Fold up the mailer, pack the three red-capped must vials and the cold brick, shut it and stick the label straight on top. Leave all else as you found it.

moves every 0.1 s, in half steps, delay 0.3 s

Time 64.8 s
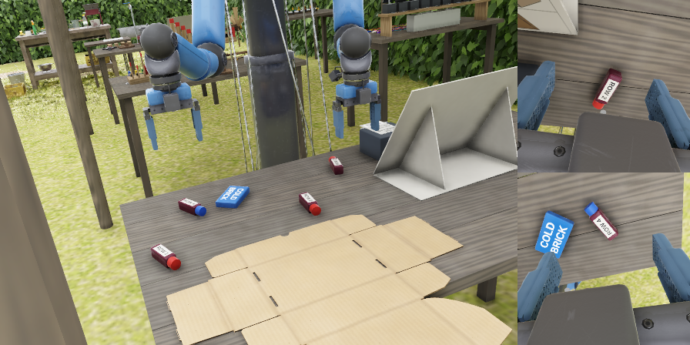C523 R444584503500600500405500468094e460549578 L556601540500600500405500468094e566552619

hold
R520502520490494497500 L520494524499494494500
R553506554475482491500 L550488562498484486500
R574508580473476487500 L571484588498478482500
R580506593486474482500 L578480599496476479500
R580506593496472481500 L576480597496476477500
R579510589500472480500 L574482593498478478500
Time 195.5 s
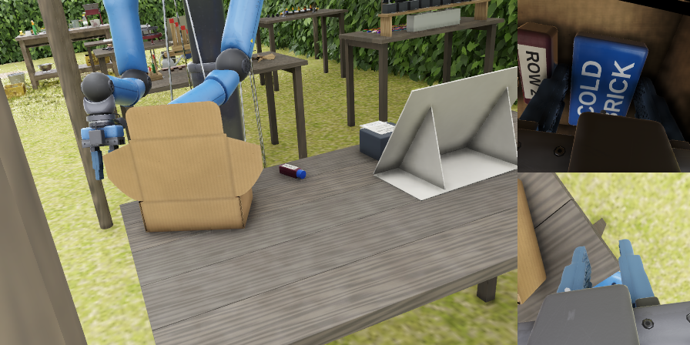C523 R392608519500596471400502507031e393567613 L435632511501600500401500512068e477556577

R534434467523544454500 L533412493493518509500
R534432465517544454500 L562424487486534515500
R534430465515544451500 L578428486484540518500
R536430466515542451500 L580430485482542520500
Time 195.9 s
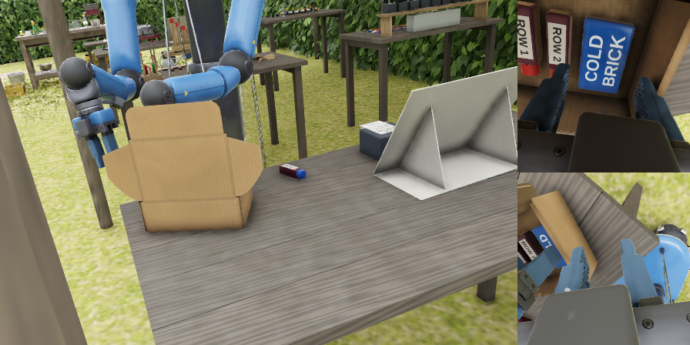C523 R399594512525596485414529543040e391563595 L437610510498600498401499514068e480558580

R534430463523542452500 L580432483480544520500
R532430463533544451500 L580436483480544518500
R530430465539544452500 L585450477482544518500
R530430465543544454500 L590466471482544520500
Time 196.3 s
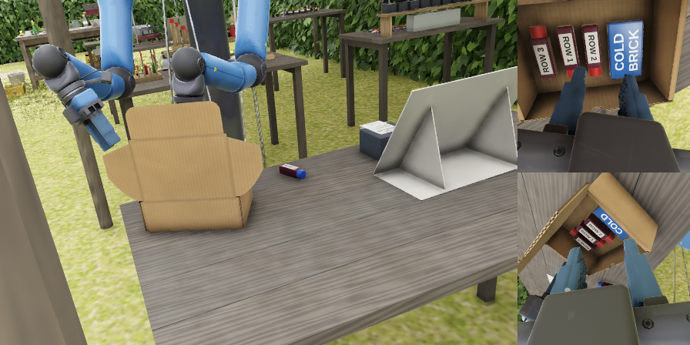C523 R407579505553583484448547571040e387559586 L453595507482598488411489544036e491562586

R530430463539544456500 L594480468480542520500
R530434465529542459500 L596492468480542520500
R518458478515528473500 L596496468482542520500
R505486492505510490500 L596496466482542518500
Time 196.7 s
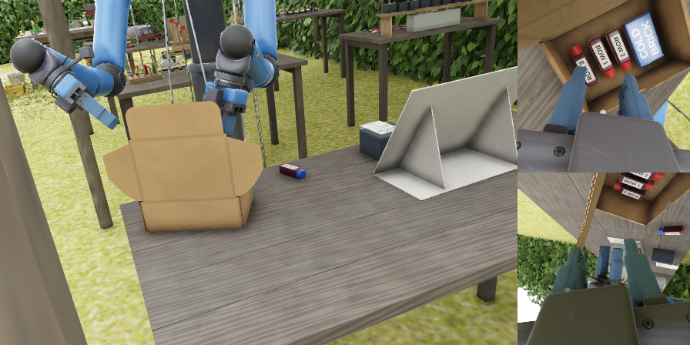C523 R413563497574565485490532594040e384555578 L472585501462591483433485572036e500562584

R500500500 L592496466480544520500
L582496467478546520500
L533496469478548522500
L487494474478548522500
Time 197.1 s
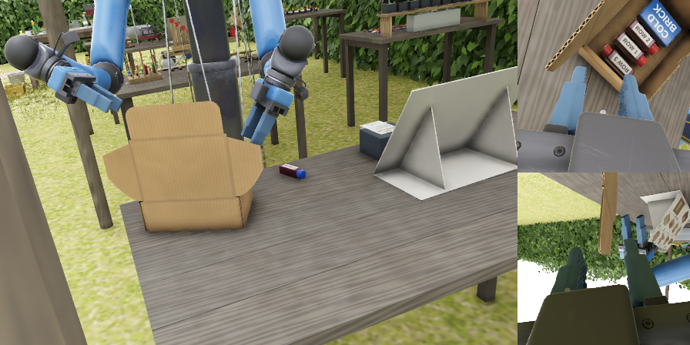C523 R416556493581555479511522597040e384555577 L493584494444582486461489591036e511557575

L477496485487530513500
L488498495
hold
hold
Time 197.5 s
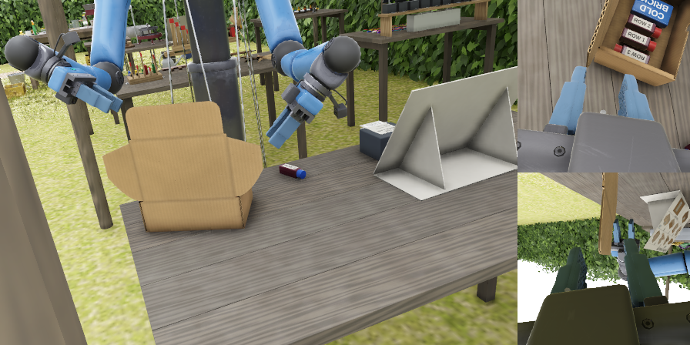C523 R417556493581555479510522597040e384555578 L498583488428569497496501600036e516551565

L502498502498500500500
hold
R514508498502500498500 L500500500
R537524494
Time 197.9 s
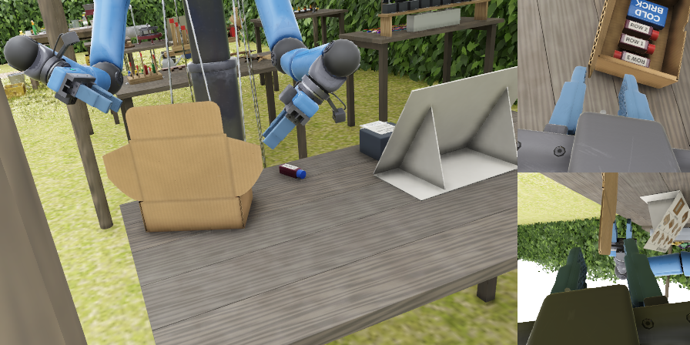C523 R416556493581555479510523597040e384555578 L497583488428569497497501600036e516551565

R555534492504498500476
R561536491504498500500
R547528493504498500460
R522514498502500500500
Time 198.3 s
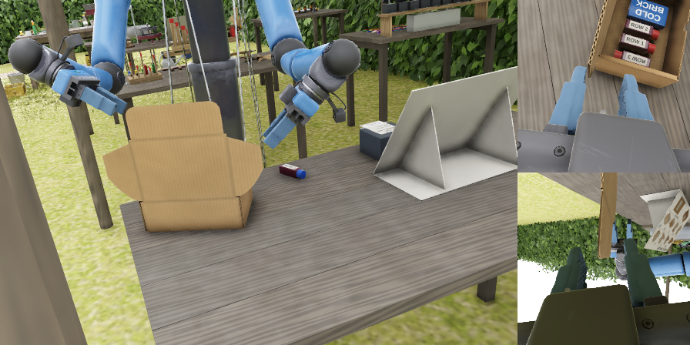C523 R422560492581554480510521597040e387555578 L497583488428569497497502600036e516551565

R504506500
hold
hold
hold
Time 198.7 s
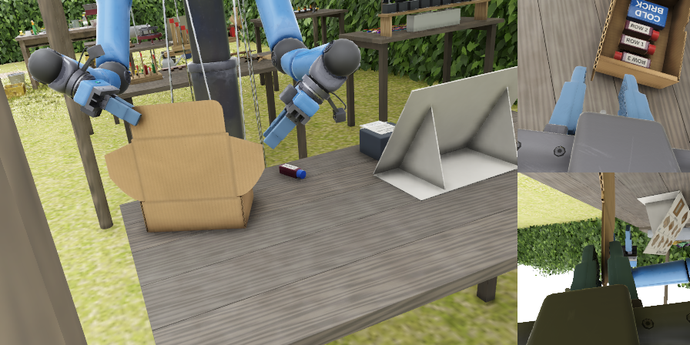C523 R430564491582555482509519598007e389555578 L497583488428569497497502600036e516551565

R500502504496500500500
R500502514488500501500
R501506524466500502500
R503512532437500505500
R502518534419500507500
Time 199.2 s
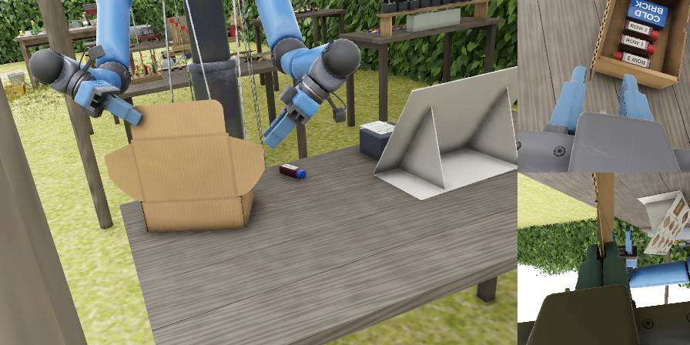C523 R430564491581555481509521597006e389556580 L497583488428569497497502600036e516551565

R503524528413500507500
R502526518421500508500
R499524508439500507500
R500522502451502505500
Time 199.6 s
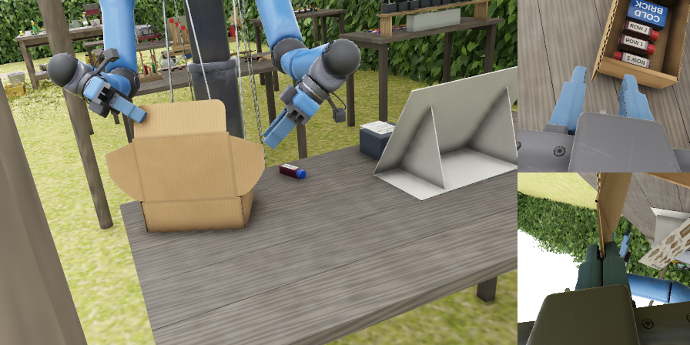C523 R430566498579543457507564577006e391565603 L497583488428569497497502600036e516551565

R500522502453502505500
R500522502449500507500
R500524500441500506500
R500526498437500505500
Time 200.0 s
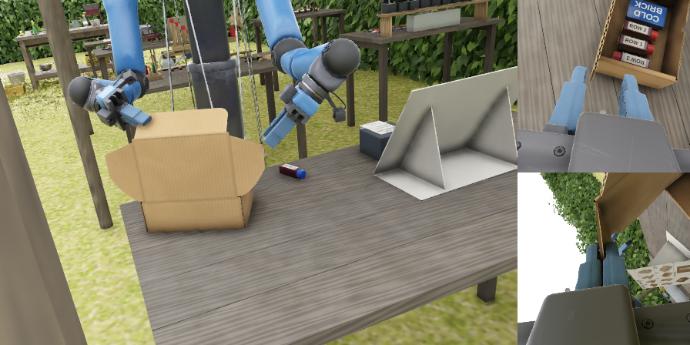C523 R431570500578522441504591541006e392567615 L497583488428569497497502600036e516551565

R499528494435500507500
R499528488435502507500
R498524486443502506528
R498506496490502501500
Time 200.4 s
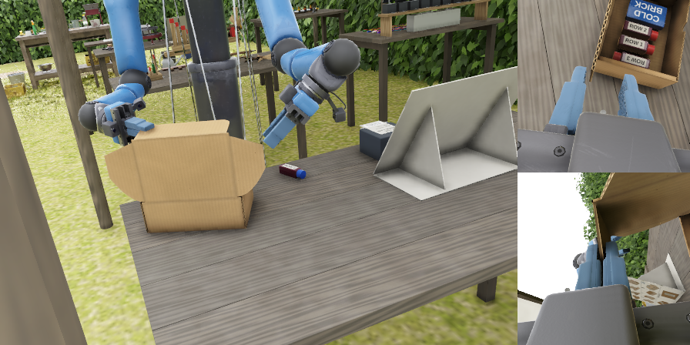C523 R431575501578498437500600497006e392567616 L497583488428569497497502600036e516551565

R499486506539500496500
R500476514561500495500
R499474510563502495500
R500474504563500495505
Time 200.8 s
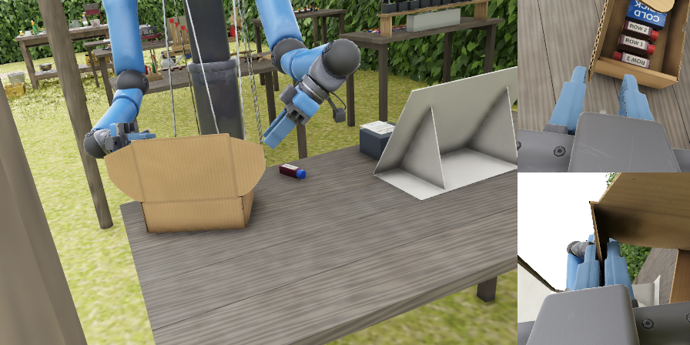C523 R431578499578487438498597477023e392567614 L497583487428569497497502600036e516551565

R498484500549500495500
R498494498
R489496509510500499500
R471488527510500499500
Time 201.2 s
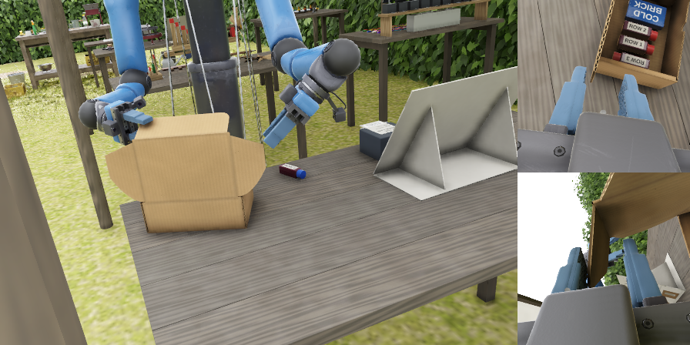C523 R431572501577512438502598522040e393567616 L497583488428569497497502600036e516551565

R455484541510500499500
R445482546506500499497
R443488526493486511500
R446500494473464529500
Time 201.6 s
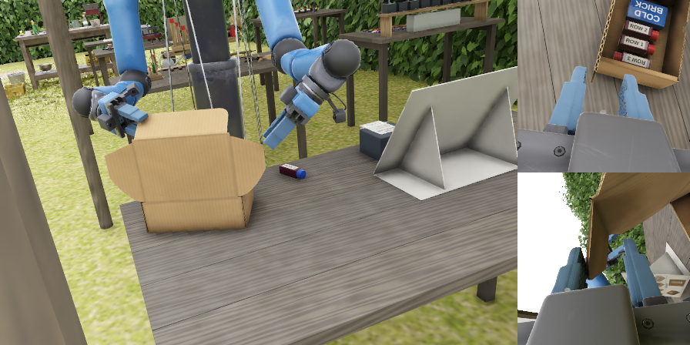C523 R426571504577518439503595532040e393567620 L497583487428569497497502600036e516551565

R447508472461450542500
R445512466459446548500
R445512468457448548500
R448510474457448546500
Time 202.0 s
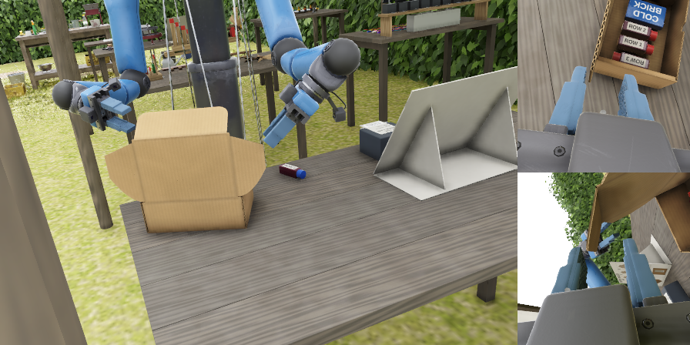C523 R414569508584524450485597520037e388566609 L498583488428569497497502600036e516551566

R464512482453450543500
R481518488447452541500
R493522493444454536500
R497522494442454534500
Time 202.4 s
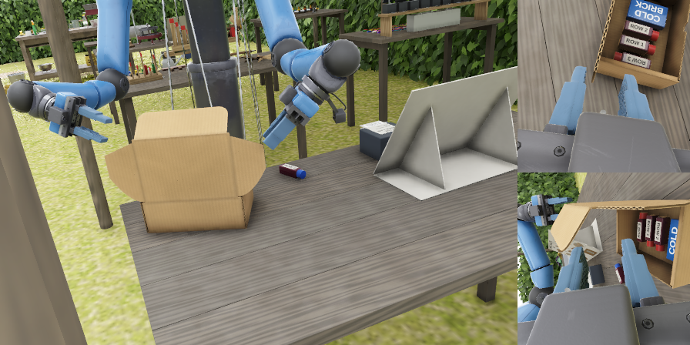C523 R403572501587542474453585476037e380560588 L497583487428569497497502600036e516551565

R499524492442454534500 L504500500
R497524492442454534500 L508498501500498500500
R497524492442454534500
R497522492442454534500 L502498502500498500500
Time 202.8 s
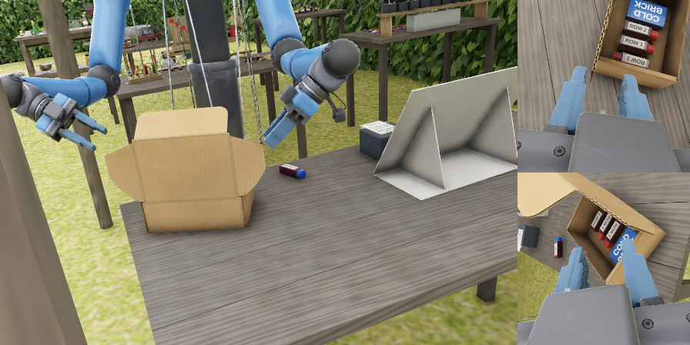C523 R401577499581556483451550428037e379557583 L497583488428569497497502600036e516551565

R497516494457466526500
R500506496481486512500 L500500500
hold
R500500502500500500500
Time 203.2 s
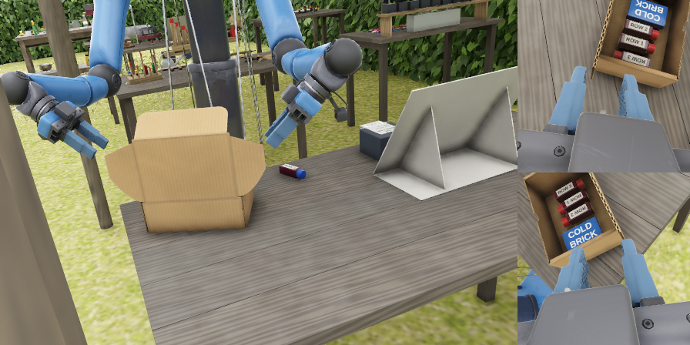C523 R400582497571568483474504404037e381557583 L498583488428569496496502600036e517551566

hold
hold
hold
R524522484500492500500 L479522494500506500500
R549546471500484500478 L457546489500512500478
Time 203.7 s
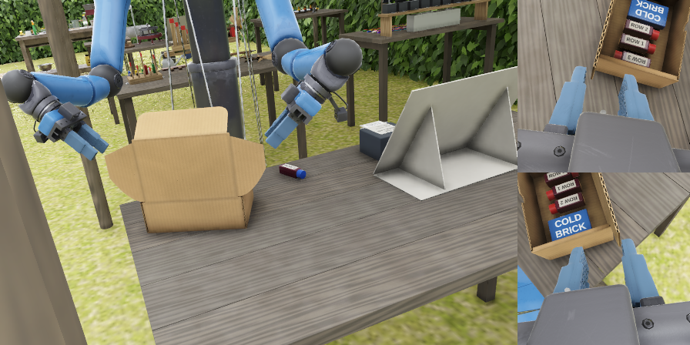C523 R400583497570569482477498403037e381557583 L498583488428569496496502600036e517551566

R557556472500484500500 L447554488500512500500
R552552482500490500464 L449550492500510500464
R533530493500494500500 L466532498
R510508501
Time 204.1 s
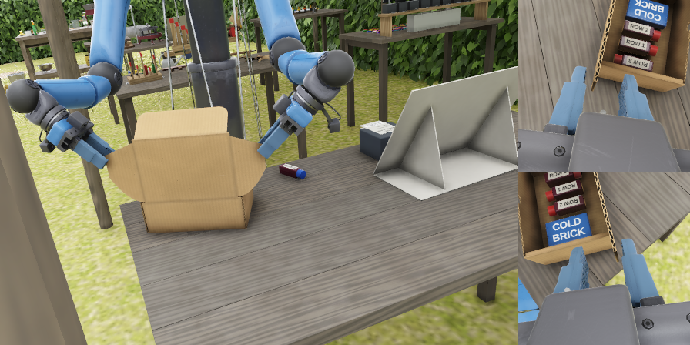C523 R409591493571569489486499401037e383555577 L491591486428569501502502600036e514550563

hold
hold
hold
R500500502500506500500 L502500502500496500500
